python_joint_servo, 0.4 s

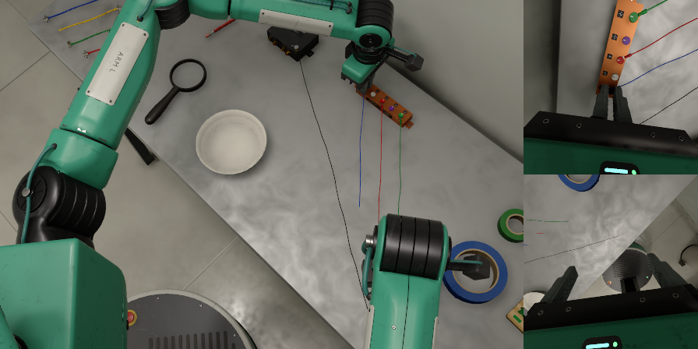R joints 107 6 -87 79 -74 98 -106, 573 79 226, 0 0 -100, 0 -100 0, 110. L joints 110 63 -121 80 101 -79 -32, 619 536 36, 0 0 -100, -71 -70 0, 9. Torso joints 548. Camera 455 -77 1062, -6 39 -92, 99 -8 -10
right.servo_j([1.874, 0.100, -1.515, 1.370, -1.291, 1.712, -1.843])
right.gripper.move(0.110)
left.servo_j([1.922, 1.108, -2.114, 1.403, 1.763, -1.371, -0.559])
left.gripper.move(0.009)
torso.move(0.548)

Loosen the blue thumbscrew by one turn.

right.servo_j([1.875, 0.101, -1.515, 1.372, -1.291, 1.711, -1.843])
left.servo_j([1.921, 1.108, -2.110, 1.403, 1.763, -1.374, -0.384])
left.gripper.move(0.000)
